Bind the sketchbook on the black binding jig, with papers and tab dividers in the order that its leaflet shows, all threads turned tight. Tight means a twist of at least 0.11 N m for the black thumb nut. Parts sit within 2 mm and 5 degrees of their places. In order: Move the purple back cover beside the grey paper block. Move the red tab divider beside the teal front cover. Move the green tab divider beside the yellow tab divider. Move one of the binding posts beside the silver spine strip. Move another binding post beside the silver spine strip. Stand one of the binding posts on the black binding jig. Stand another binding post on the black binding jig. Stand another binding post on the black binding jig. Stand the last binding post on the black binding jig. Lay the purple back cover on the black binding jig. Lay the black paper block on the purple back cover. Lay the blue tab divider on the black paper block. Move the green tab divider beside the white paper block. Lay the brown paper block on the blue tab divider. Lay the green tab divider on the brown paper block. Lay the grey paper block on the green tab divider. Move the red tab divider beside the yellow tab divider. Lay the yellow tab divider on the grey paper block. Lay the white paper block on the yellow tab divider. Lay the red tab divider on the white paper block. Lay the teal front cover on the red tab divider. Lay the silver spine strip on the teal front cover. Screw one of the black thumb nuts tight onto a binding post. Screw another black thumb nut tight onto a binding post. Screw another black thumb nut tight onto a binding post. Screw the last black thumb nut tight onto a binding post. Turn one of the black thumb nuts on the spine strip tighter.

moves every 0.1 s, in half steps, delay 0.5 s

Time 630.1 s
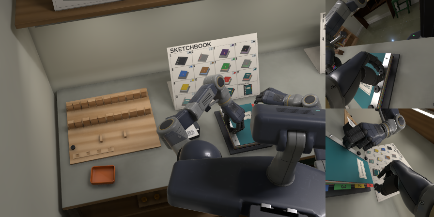C550 R595829523469583547415454525009t515530624i515564626m506544574r490540566l479539560e634801419 L562838498499600500413499548014t514467624i524438625m506438625r490457556l478458551e494788453

L503498496500400500500
L502498498502400500500
L503500496502398500500t500501500r500501502l500501502e543536474
L503500496500398500500r500500503l500501503
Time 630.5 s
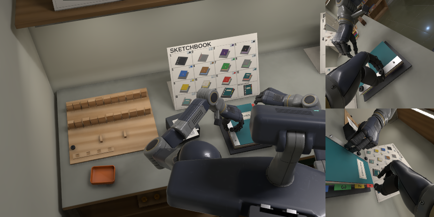C550 R595829523470583547415455525009t515530624i515564626m506544574r490540566l479539560e634801419 L561838497499600500403500475020t514470624i524435625m506435625r490457556l478458551e484799438

L502500498500400500500t500501500i500499500r500501503l500501503
L502502498500400502500i500499501r500501506l500500503
L500504498500398502500t501501500l501502505e570490545
L500502498500404502500r500501505
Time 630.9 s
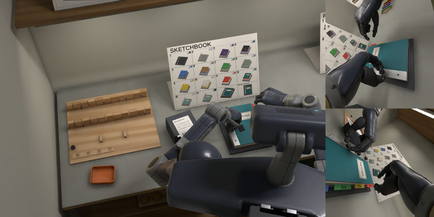C550 R595829523470583547415454525009t515530624i515564626m506544574r490540566l479539560e634801419 L562837497500600500448500415020t515470624i524436625m506434625r490458556l478458551e489809428

L501500496500440502500r500501503
Lr500500502l500500502
hold
L498500498r500500501
